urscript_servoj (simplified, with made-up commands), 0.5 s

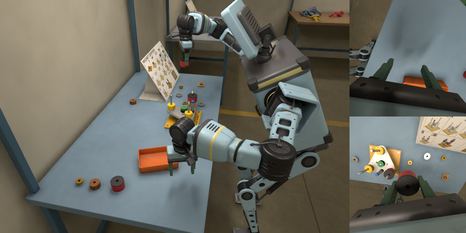R joints 151 32 -93 88 116 -104 42, 502 -164 293, 0 -1 -100, 29 -96 1, 53. L joints 133 75 -103 105 -87 89 -48, 466 443 70, 0 0 -100, 98 22 0, 74. Torso joints 372. Base. Camera 413 1101 774, 10 -82 -56, -99 -11 -1
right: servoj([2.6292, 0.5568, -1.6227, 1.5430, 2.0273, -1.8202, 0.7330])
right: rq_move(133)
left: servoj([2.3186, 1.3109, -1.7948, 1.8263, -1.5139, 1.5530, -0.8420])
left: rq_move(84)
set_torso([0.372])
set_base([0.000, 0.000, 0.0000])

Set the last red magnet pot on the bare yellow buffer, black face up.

right: servoj([2.6303, 0.5554, -1.6222, 1.5394, 2.0282, -1.8229, 0.7314])
right: rq_move(157)
set_base([0.040, 0.068, -0.0950])
